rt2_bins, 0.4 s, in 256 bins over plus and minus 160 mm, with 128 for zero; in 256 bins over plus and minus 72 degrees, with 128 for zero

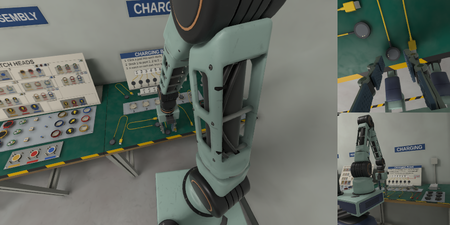R 339 93 47, 1 0 -100, 14 -99 0, 43. Base. Camera -6 127 650, 60 -7 -79, -11 -99 0

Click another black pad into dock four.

0 128 129 114 128 128 127 175 128 128 128
